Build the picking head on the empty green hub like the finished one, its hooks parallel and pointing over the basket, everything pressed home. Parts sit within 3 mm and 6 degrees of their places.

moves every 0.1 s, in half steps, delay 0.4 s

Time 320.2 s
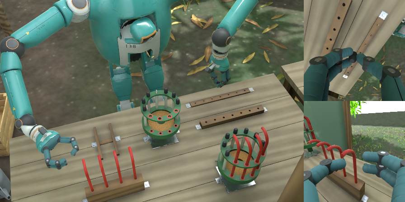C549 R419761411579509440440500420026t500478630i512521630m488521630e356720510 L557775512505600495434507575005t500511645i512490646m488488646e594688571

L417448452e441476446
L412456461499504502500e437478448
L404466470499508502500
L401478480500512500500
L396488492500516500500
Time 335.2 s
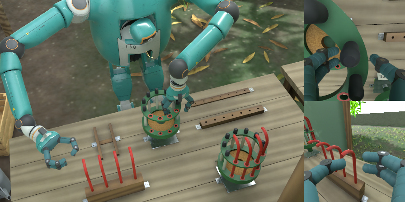C549 R419761411579509440440499420026t500478630i512521630m488521630e355720510 L513776477500600500598500520056t500537646i512464646m488464647e561701532

L562438538
L581458550
L589470553e568482565
L589478556e564484569
L587478555
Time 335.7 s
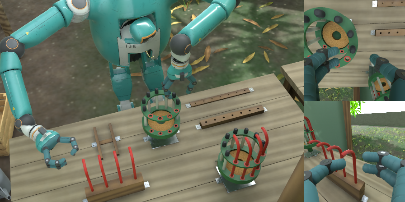C549 R419761411579509440440500420026t500478630i512521630m488521630e356720510 L516750479500600500598500520056t500537646i512464646m488464647e563687537

L590476555
L590476555
L587478555
L583480551e536498571
L568482541e525496559
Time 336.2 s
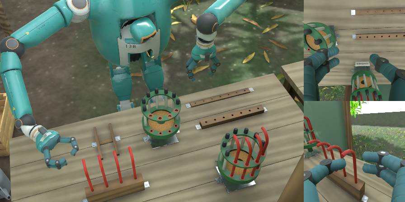C549 R419761411580509440440500420026t500478630i512521630m488521630e356720510 L539740493500600499598501520056t500537646i512464646m488464647e581682555

L550486531
L525492517
hold
L500502500
hold
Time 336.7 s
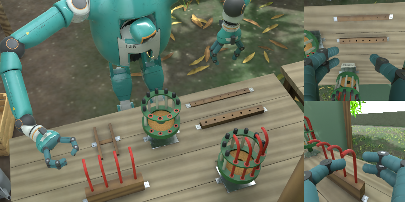C549 R419762411580509440440500420026t500478630i512521630m488521630e356720510 L562734507499600499598501520056t500537646i512464646m488464647e593682575

R500506500 L501504498
R502526501503500500500e495528503 L501522496503500500500e512544484
R500550500504500501500e487554502 L500544494504500501500e525594468
R500566500504500501500e483566501 L501558496e530618465
R500546500e480560501 L501548498e526614473
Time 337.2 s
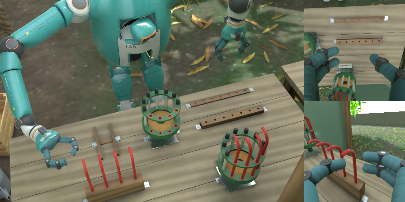C549 R419761411579509440440500420026t500478630i512521630m488521630e356720510 L565733509500600500598500520056t500537646i512464646m488464647e594682578

R500524500e480550504 L499530504e518600476
R500512500496500499500e482540506 L498518506496500499500e514592475
R500492500e488522505 L497500503e506564478
R500488500496500499500 L500494500e502532489
Le500506497
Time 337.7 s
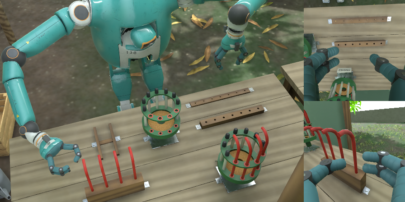C549 R419774411579511440440502420026t500478630i512521630m488521630e353733510 L566744508499600502598501520056t500537646i512464646m488464647e599704571

hold
hold
hold
E486497
E459492
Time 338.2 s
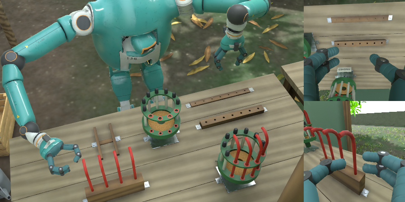C549 R419773412579508440440499420026t500478630i512521630m488521630e350738511 L565745509500600500598501520056t500537646i512464646m488464646e601718567

E426486
E403482
E399482
E417485
hold
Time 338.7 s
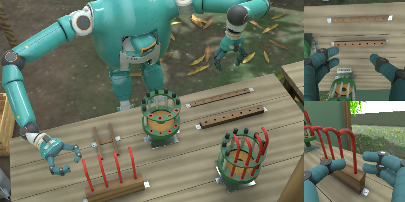C549 R419774411579508440440499420026t500478630i512521630m488521630e350738511 L565746509499600500598500520056t500537646i512464646m488464647e601718567

L500500500
hold
hold
hold
hold
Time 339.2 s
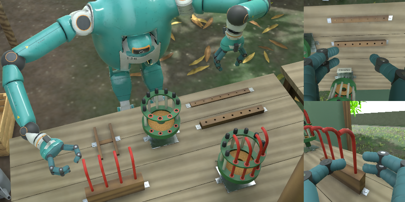C549 R419774411579509440440499420026t500478630i512521630m488521630e350739511 L565746509499600500598500520056t500537646i512464646m488464646e601718567

hold
R512500490
R526502480
R538502472500498500500
R543502467
R544502467
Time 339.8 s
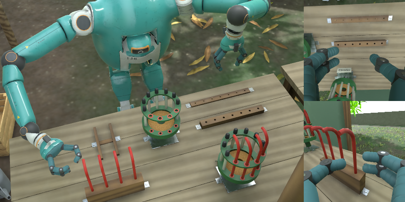C549 R419774411579509440440499420026t500478630i512521630m488521630e350739511 L565746509500600500598500520056t500537646i512464646m488464647e601718567

R542502471500500500500t500505500i500496500m500496500
R533502477i500495500m500495500
R524500482t500505500
R512500490t500503500i500495500m500495500
Rt500503500i500495500m500495500
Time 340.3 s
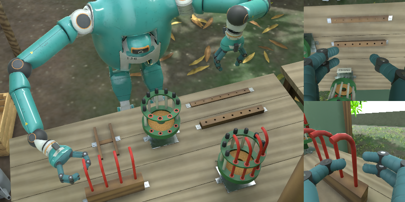C549 R430774403580508441441499420026t500478630i512521630m488521630e357742504 L565746509500600500598500520056t500537646i512464646m488464647e601718567

Ri500495500m500495500
R500500500t500503499i500495500m500495500
Rt500504500i500495500m500495500
Rt500504500i500495500m500495500
Rt500499500i500498500m500495500
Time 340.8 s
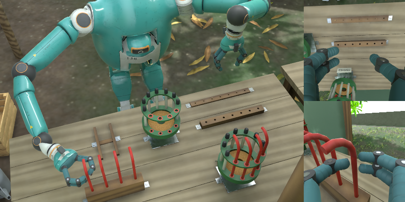C549 R434774400580508441441499420013t500484630i512514630m488514630e362744501 L565746509500600500598500520056t500537646i512464646m488464647e601718567

Rt500503497i500497498m500497498
Rt500512491i500490494m500491494
Rt500520485i500485489m500486489
Rt500521485i500484489m500483488
Rt500522484i500483489m500482487
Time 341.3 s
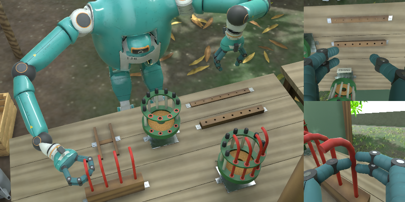C549 R434774400580508441440499420006t500486630i512509631m488508631e362744501 L565746509500600500598500520056t500537646i512464646m488464647e601718567

R500496500m500481487
R500476500
R500450500i500482488
R500426502
R499412504
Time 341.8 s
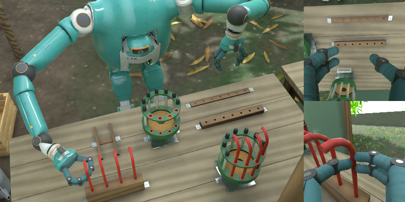C549 R434774400580508441441499420003t500488629i512508630m488509631e362744501 L565746509500600500598500520056t500537646i512464646m488464647e601718567

R498406510
R498408522
R497418548
R499428573
R506434589500498500500
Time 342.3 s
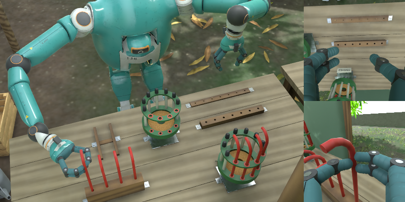C549 R434757401580508441440499420003t500489629i512508630m488509631e359735502 L565746509500600500598500520056t500537646i512464646m488464647e601718567

R521440587
R548446574500500500500 L500500500
R575452560500502500500
R591456549500502500500
R598460540500504500500
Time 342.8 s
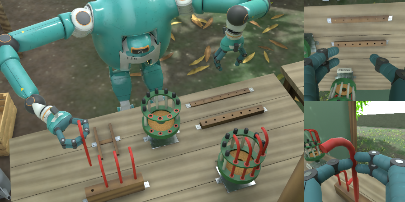C549 R435737418580508441441499420003t500489629i512508631m488509631e349720513 L565746509499600500598500520056t500537646i512464646m488464647e601718567

R601460536
R601462536502502500500t500521484m500480485e543538443
R599464536502504500500e556536437
R599470538e569528435
R597470546498504500500e574522438 L500498500498500500500
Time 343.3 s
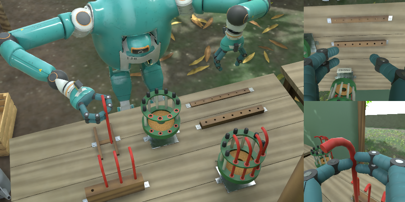C549 R457725432578509439438499421003t500489629i512508631m488509631e349718513 L565746509500600500598500520056t500537646i512464646m488464647e601718567

R596486554e580526441
R593494561e589538445
R590502565e596552450
R588510567e607564458
R582514565e607554468
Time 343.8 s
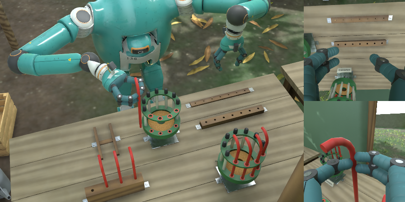C549 R483716443577509436436500423003t500489629i512508631m488509631e365727497 L565746509500600500598500520056t500537646i512464646m488464647e601718567

R562524552e586552483
R540528536e560552495
R519518518500500498500
hold
hold
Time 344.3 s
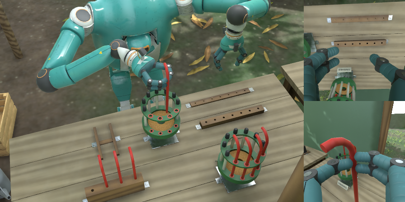C549 R507718460576509436436500423003t500489629i512508631m488509631e391739485 L565746509500600500598500520056t500537646i512464646m488464647e601718567

hold
hold
R508504512500500498500
R516506521499500496500e528530503
R515510519e530538505
R508512512498500500500e519534507
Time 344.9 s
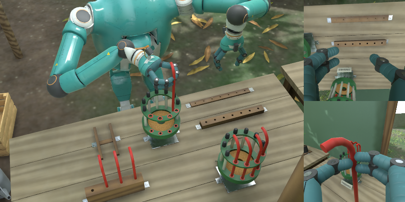C549 R510721464576509436436500423003t500489629i512508631m488509631e399747484 L565746509500600500598500520056t500537646i512464646m488464647e601718567

R503514505e507522505
R500514500
R500522500
R500524500 L500500500
R500526500
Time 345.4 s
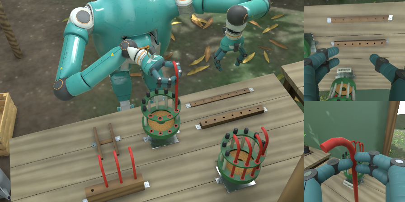C549 R513723467577507436436501423003t500489629i512508631m488509631e404753485 L565746509500600500598500520056t500537646i512464646m488464647e601718567

R500526500
R500516500
Rt500520485m500480484
hold
hold
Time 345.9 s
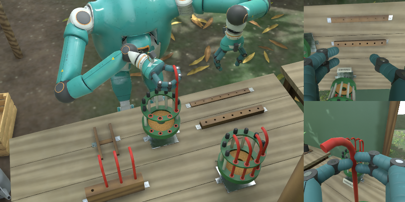C549 R513729467577507436436501423003t500489629i512508631m488509631e403758487 L565746509500600500598500520056t500537646i512464646m488464647e601718567

R500516500e495506503
R500536500e490520510
R500556498e490546521
R502564498e496568534
R502560500e496564534
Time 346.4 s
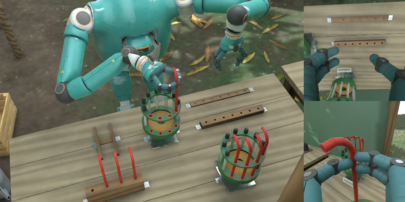C549 R513731467577507436436500423003t500489629i512508631m488509631e403760487 L565746509500600500598500520056t500537646i512464646m488464647e601718567

R500546500e491542525
R500538500e491524517
R500526500e494516511
R500512500e497508506
Re498504502
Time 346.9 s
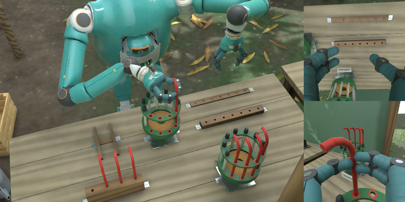C549 R513745467577507436436501423003t500489629i512508631m488509631e401772493 L565746509500600500598500520056t500537646i512464646m488464646e601718567

R500500500
hold
R500502500
R500512500
R500524500
R500528500502500500500m500479483
R500524500
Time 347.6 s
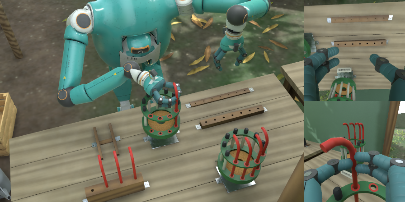C549 R513750467577507436436500423003t500489629i512508631m488509631e400776496 L565746509500600500598500520056t500537646i512464646m488464647e601718567

R500528500503500505500e495504503
R500534498e494502501
Rt500521483i500482487m500481487
R496532499
R496522499
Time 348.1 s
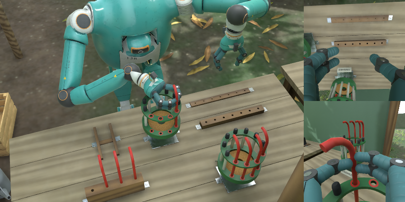C549 R513753467577506436436501423003t500488629i512508631m488509631e399779498 L565746509500600499598500520056t500537646i512464646m488464647e601718567

R496510499504502501500
R496500499
R498492500500500500500
R498490502
hold
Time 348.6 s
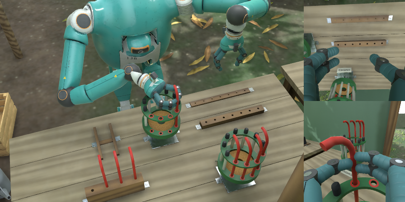C549 R514754467577507436436500423003t500488630i512508631m488509631e399778497 L565746509500600500598500520056t500537646i512464646m488464647e601718567

hold
hold
hold
hold
R502502500
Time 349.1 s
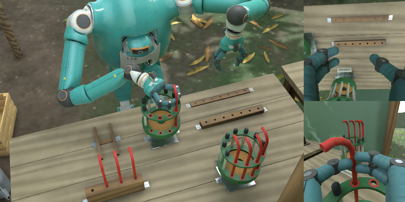C549 R513753467577507436436501423003t500489629i512508631m488509631e399778497 L565746509500600500598500520056t500537646i512464646m488464647e601718567

R502506500t500517488i500486491m500485491
R502506500500500500500t500506496i500495497m500494497
Rt500499500i500501500m500501500
Rt500498500i500502500m500502500
R500500498t500496500i500503500m500504500
Rt500495500i500504500m500505500
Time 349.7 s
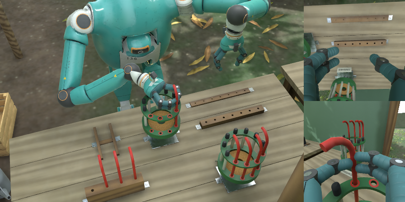C549 R513753467576507436436500423003t500488630i512508631m488509631e399778498 L565746509500600500598500520056t500537646i512464646m488464647e601718567

Rt500493500i500508500m500508500
Rt500496500
Ri500505499m500504499
hold
R497500504t500498500i500503499m500502499
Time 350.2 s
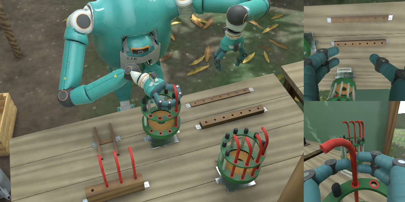C549 R513753467577506436436501423011t500484630i512512631m488513631e399778498 L565746509500600500598500520056t500537646i512464646m488464647e601718567

R483496515t500497500i500503500m500503500e486496501
R463492526i500503500m500503500e467494504
R439490524500498500500e437488509
R419490510500496500500e413492523
R414496479500492500500e395484532
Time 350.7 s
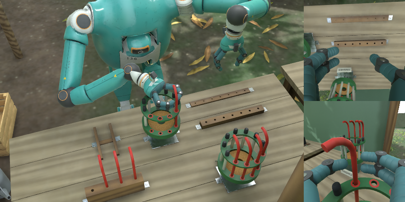C549 R513753467577507436436501423021t500480629i512519630m488518630e399778498 L565746509500600500598500520056t500537646i512464646m488464647e601718567

R418506449500490500500
R420510435500488500500
R421510433500488502500
R419510431500490502500e412418527
R421510433500490500500e428418526
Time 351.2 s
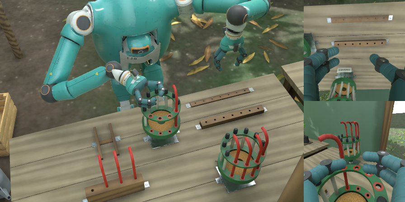C549 R494751468579507439439501421026t500478629i512521630m488521630e381775502 L565746509500600500598500520056t500537646i512464646m488464647e601718567

R420510435500488500500
R420508435500488500500
R421508433500490500500
R421508433500490500500
R421508433500488500500
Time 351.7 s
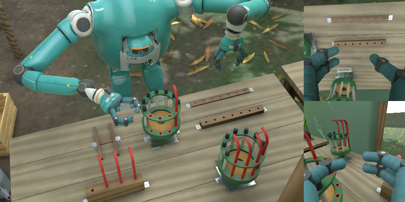C549 R473754450585508448448500415026t500478629i512521630m488521630e356756510 L565746509500600500598500520056t500537646i512464646m488464647e601718567

R419508433500488500500e503460492
R420510435500490500500
R421514433500488502500
R427518430500486502500
R439530430500486500500
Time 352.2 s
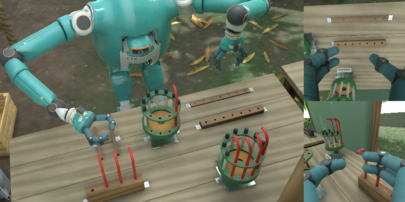C549 R451757432590508457457500410026t500478629i512521630m488521630e349735512 L565746509500600500598500520056t500537646i512464646m488464647e601718567

R473554438500492500500
R505568450
R522562467
R526546482
R516526493
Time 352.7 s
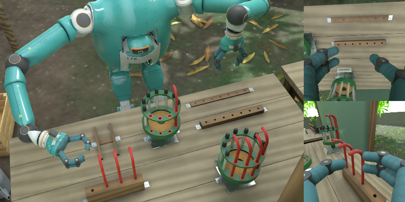C549 R432763414594509468468500405026t500478629i512521630m488521630e356737504 L565746509500600500598500520056t500537646i512464646m488464647e601718567

hold
hold
hold
R515498497
R530498491
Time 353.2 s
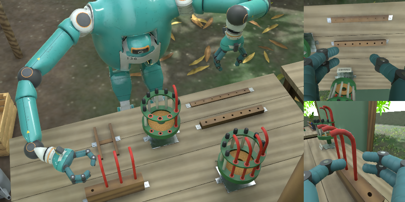C549 R437775408594509468468499405026t500478629i512521630m488521630e367747497 L565746509500600500598500520056t500537646i512464646m488464647e601718567

R539498489
R539500487t500506500i500496500m500496500
R537500488t500507500i500495500m500495500
R528498491m500495500
R515500495i500495500m500495500
Rt500502500i500495500m500495500
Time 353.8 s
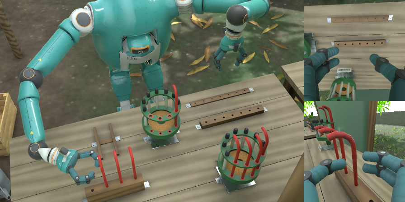C549 R442775407594509468468499405026t500478629i512521630m488521630e370748495 L565746509500600500598500520056t500537646i512464646m488464647e601718567

Rt500502500i500495500m500495500
Rt500503500i500495500m500495500
Rt500503500i500495500m500495500
Rt500504500i500495500m500495500
Rt500503497i500497498m500497498
